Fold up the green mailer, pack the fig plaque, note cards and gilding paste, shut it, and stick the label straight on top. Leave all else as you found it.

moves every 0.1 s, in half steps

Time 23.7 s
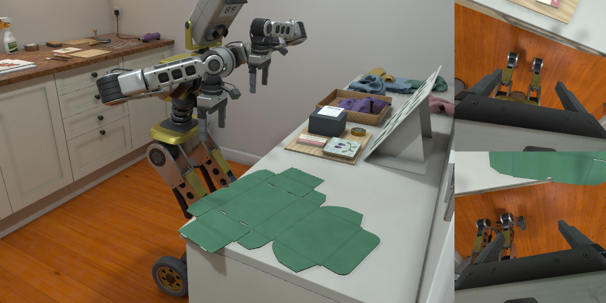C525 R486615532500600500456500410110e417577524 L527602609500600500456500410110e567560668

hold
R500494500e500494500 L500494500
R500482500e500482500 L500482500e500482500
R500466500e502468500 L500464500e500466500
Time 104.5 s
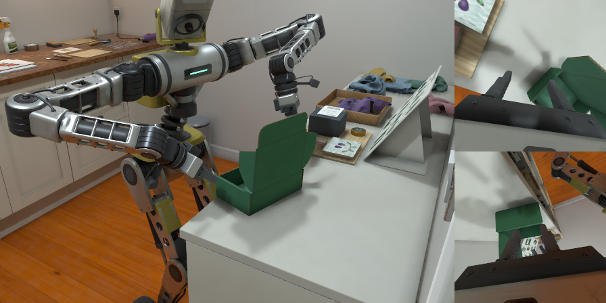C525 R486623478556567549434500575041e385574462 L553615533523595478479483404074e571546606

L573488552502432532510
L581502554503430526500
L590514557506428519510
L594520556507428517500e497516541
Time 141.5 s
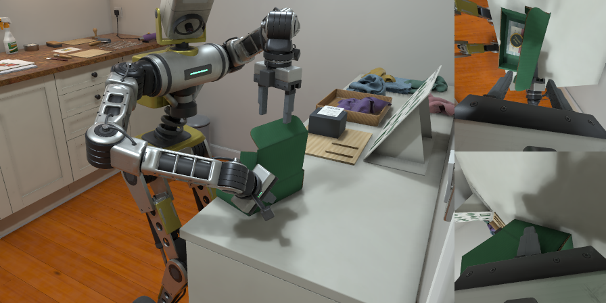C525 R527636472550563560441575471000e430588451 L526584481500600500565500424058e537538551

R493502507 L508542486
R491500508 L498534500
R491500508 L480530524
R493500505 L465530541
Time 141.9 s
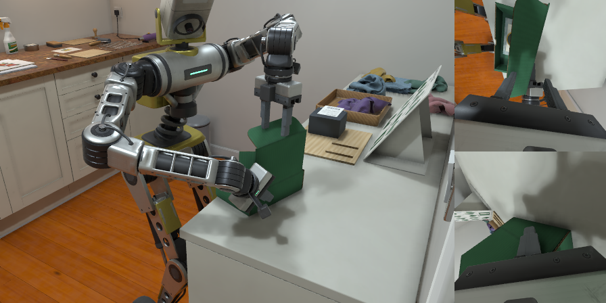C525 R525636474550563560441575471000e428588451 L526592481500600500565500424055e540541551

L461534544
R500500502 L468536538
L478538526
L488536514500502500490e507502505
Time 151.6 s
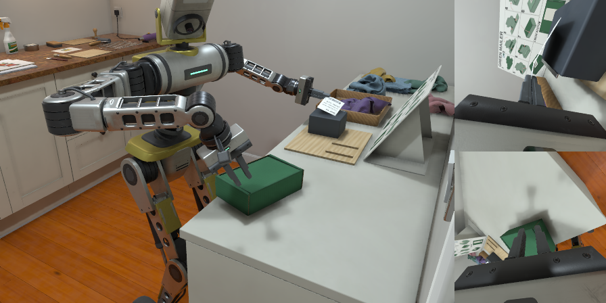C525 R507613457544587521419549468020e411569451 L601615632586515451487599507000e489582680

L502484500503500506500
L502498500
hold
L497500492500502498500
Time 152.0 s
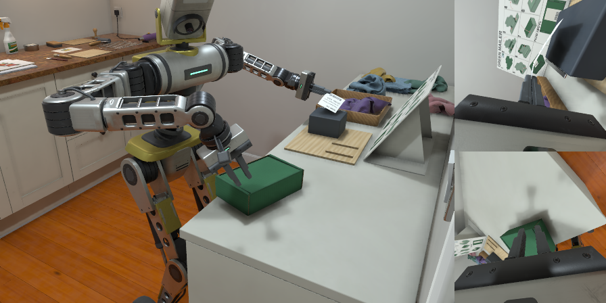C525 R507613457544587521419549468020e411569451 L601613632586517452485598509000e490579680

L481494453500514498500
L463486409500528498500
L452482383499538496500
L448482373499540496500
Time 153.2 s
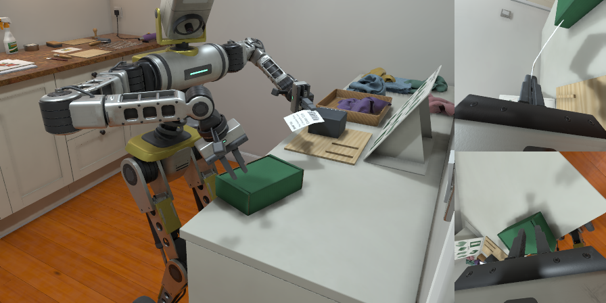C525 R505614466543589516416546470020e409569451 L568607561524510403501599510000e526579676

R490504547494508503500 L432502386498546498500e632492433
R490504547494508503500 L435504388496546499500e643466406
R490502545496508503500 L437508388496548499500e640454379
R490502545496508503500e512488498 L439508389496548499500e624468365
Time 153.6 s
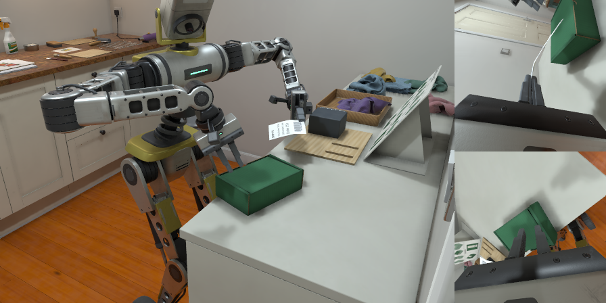C525 R502614476542590509413543474020e410568451 L554608537489507401505600506000e556574657

R490504543496506503500e512486498 L441510387496552499500e603490351
R490502543494506503500 L444512384494556501500
R491504538496506503500 L454518382494560501500
R492504534496506501500 L461526387496562501500e536502308
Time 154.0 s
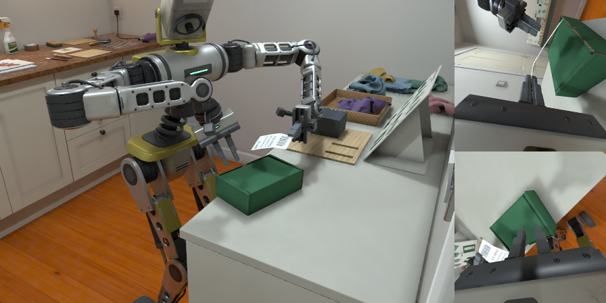C525 R500615485540591504411540477020e414565451 L543611512450503413506600499000e574572621

R493502530496504501500 L468530402496558501500
R495500527498504502500 L477528421496548501500
R495500517 L487518454498528500500
L495508483500510500500
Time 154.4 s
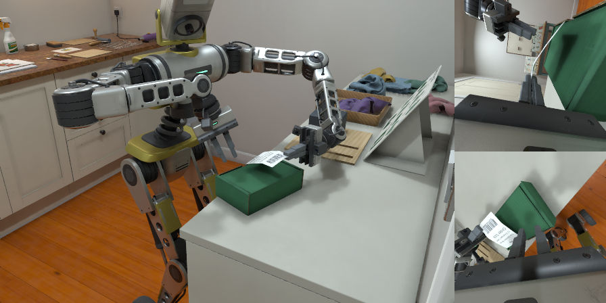C525 R499615491539592501410539479020e417565450 L537617495423500436505600495000e573576590

hold
R500500502
hold
hold
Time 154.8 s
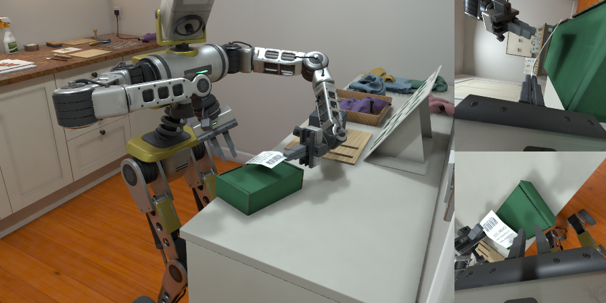C525 R499615491539592502410539479020e417565450 L537617495423500436505600495000e573576590

hold
R515506516491492508500 L496520499
R532514531483486515500 L491538496500498500500
R544518539475480519500 L491542496
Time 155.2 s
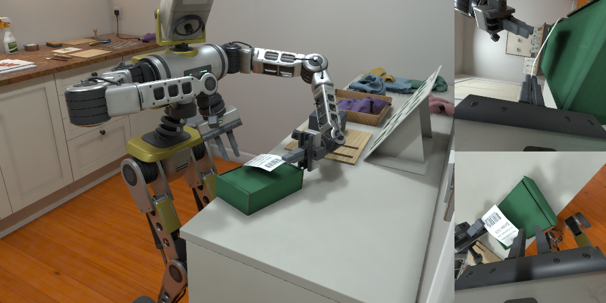C525 R502617494534594498410532472020e427563450 L536621495423500436505600495000e573579589

R546520542473478521500e636470522 L493534495e493518485
R545522545475478521500 L493526495
R542528541477480520500 L498518498
R530536531483484515500 L500510500
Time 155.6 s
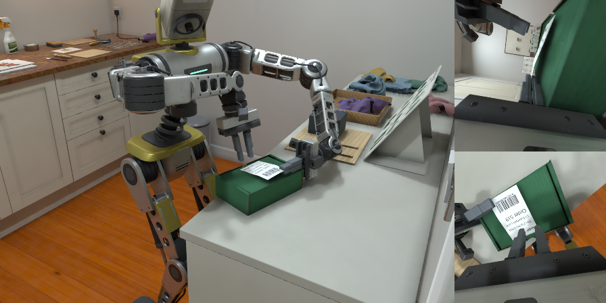C525 R512622503520597484412511453020e455559457 L535626494424500435504600495000e572582586

R520538521488490510500
R510526510 L500504500
R505510503500498500500
hold
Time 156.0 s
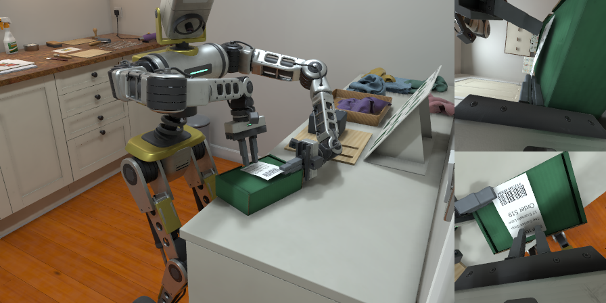C525 R515627506517597480414504449020e463560460 L535626494424500435505600495000e572582586

hold
R500502500 L500502502500496500500
R500504500 L501502504500492500500
R500508500 L501502504
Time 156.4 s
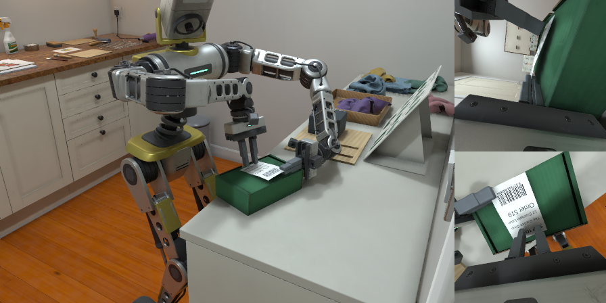C525 R514628506517597480414505449020e463561460 L535626494426501433505600495000e572582588

R500512500
R500516500
R500514500 L500502502498498500510
R500508500 L503500504498498500509
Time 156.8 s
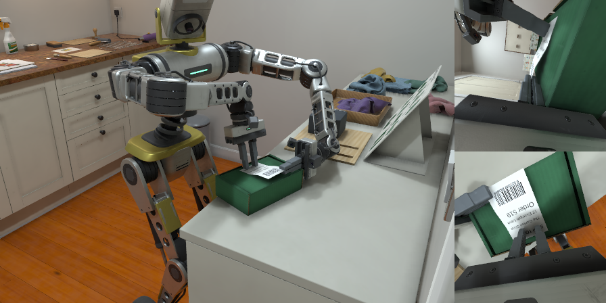C525 R514630506517596480414505449020e463562460 L535625494426500433505600494009e572582588

R500508500 L505504503
hold
L507502505
L520504519
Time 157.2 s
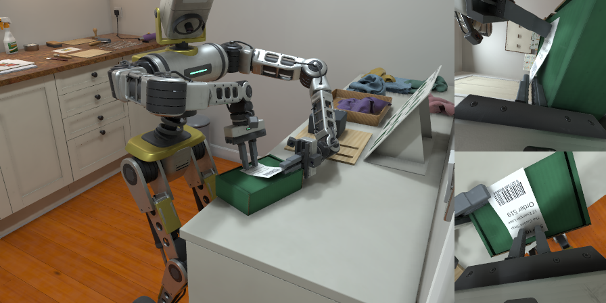C525 R514630506517596480414505449020e463562460 L535625494426500432505600494007e572582589

L540500529502500500520
L560480517507500495500e507476525
R500506500 L577466498516496485521
R503496495 L568446492517498481500
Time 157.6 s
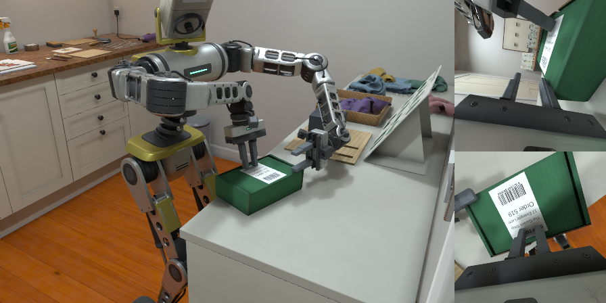C525 R515630506517597480414505449020e463562460 L546621497427507432510600500040e574576593

R510484488 L544444494518498478500e503436514
R525484471 L522462496514498485500e501460514
R537494459
R528510466
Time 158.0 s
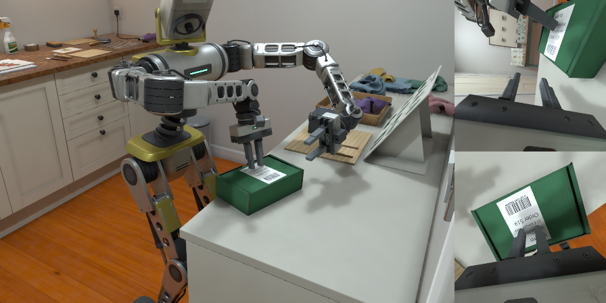C525 R519628501517597480414505449020e462561459 L552613496429521432520597510040e574567595

R511518484
R503516495
R502514500
hold
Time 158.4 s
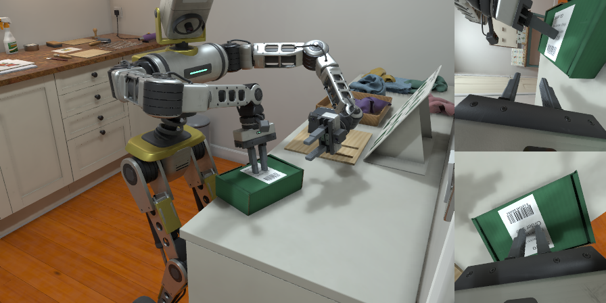C525 R521630499517597480414505449020e462563459 L552613496429521433520598509040e574567595

R502512498
R503500495500500500500
R510488488
R527486471
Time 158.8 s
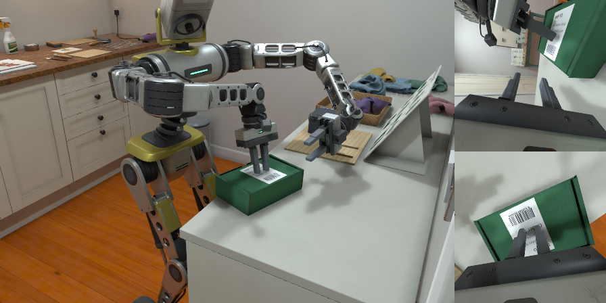C525 R523628497517597480414504449020e462562459 L552613496429521433520598509040e574567595

R535492459
R527508469
R514518485
R504518497
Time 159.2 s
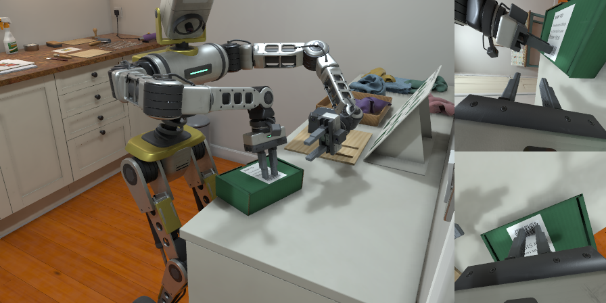C525 R527629491517597480414504449020e462563459 L552613496429521433520598509040e574567595

R502516500
L502502500
R500510498500500500503
R489478498502502500500
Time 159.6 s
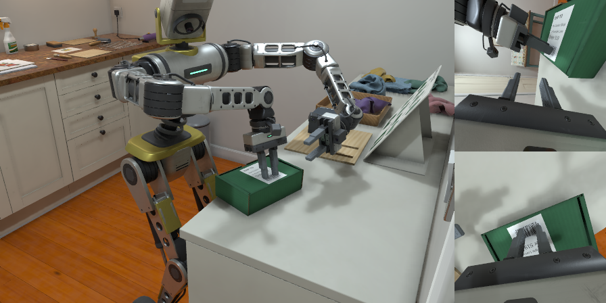C525 R527629491516597480414504449023e462563459 L552613497429521433520598509040e574567595

R469442498502504500514
R436424497502508498500e441456480
R404434497502514498514e418458474
R390444498503516495500e406470477
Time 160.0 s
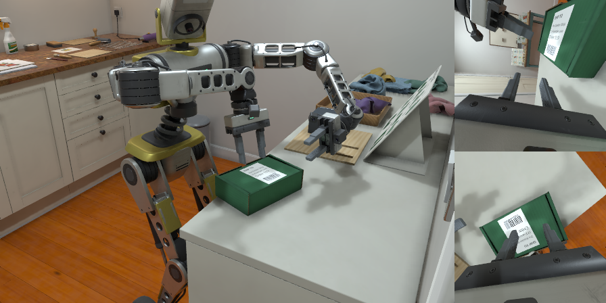C525 R512615490517597480411506455051e450556455 L552613496429521433520598509040e574567595

R390452498504516497509e403476481
R402460498502514500500
R422468498502510500500
R455482500500506500500
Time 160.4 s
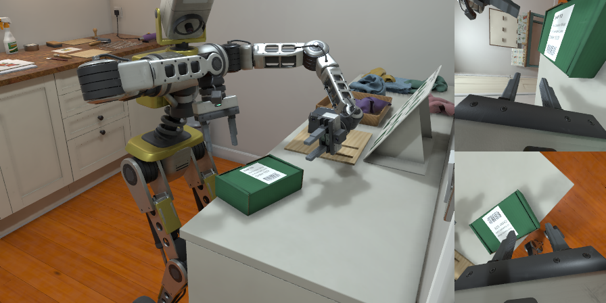C525 R493607490518596480407509463060e431552452 L552613496429521433520598509040e574567595

R484494499
hold
hold
hold
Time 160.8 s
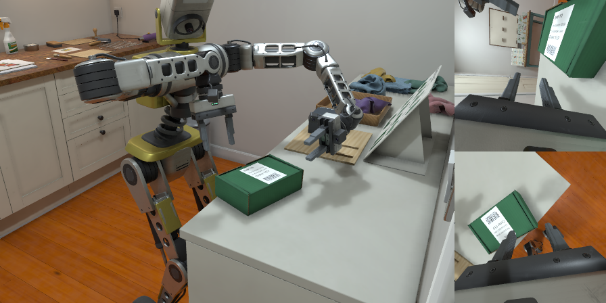C525 R492607490517596480407509464060e430552452 L552613496429521433520598509040e574567595

hold
hold
hold
hold
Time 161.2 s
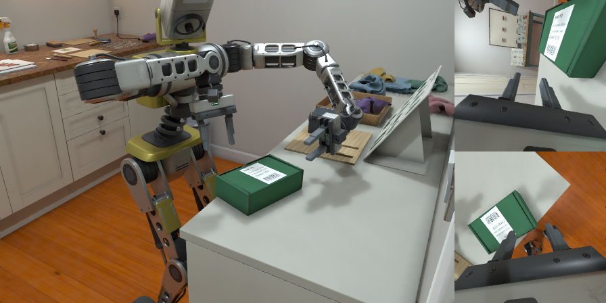C525 R492607490517596480407509464060e430552452 L552613496429521433520598509040e574567595

hold
hold
hold
hold
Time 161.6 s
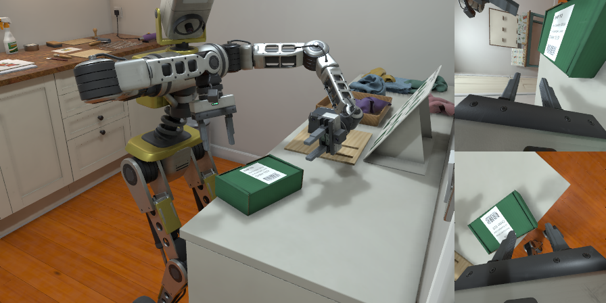C525 R492607490517596480407509464060e430552452 L552613496429521433520598509040e574567595

done
